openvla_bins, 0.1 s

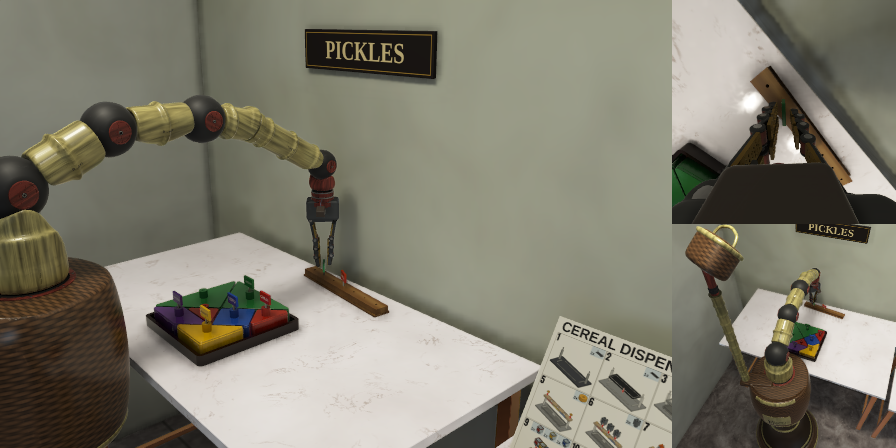R -35 98 1898, 1 95 31, 100 -1 -1, 19. Base. Camera 757, -1 -95 -31

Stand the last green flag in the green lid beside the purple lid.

128 130 129 128 128 128 25 128 128 128
